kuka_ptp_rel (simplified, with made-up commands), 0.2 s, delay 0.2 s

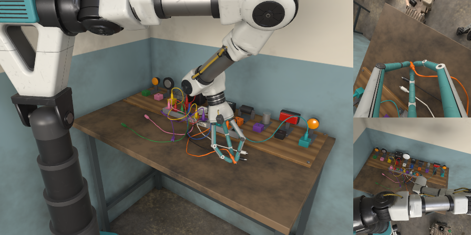R joints 61 107 -119 137 41 -69 -14, 132 -562 54, -17 -32 -93, 44 82 -36, 8, tips 0 -12 198, 9 5 198, -8 5 198. Torso joints 458. Base. Camera -655 -488 608, 88 13 -46, 14 -99 -1

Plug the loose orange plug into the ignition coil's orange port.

PTP_REL {A1 0.68, A2 1.69, A3 2.82, A4 2.39, A5 2.51, A6 -2.75, A7 -1.69}
GRIP(7.9)
SET_thumb({thumb_x 0.0, thumb_y 6.6, thumb_z -3.4})
SET_index({index_x -7.0, index_y -3.7, index_z -4.6})
SET_middle({middle_x 7.9, middle_y -3.8, middle_z -4.8})
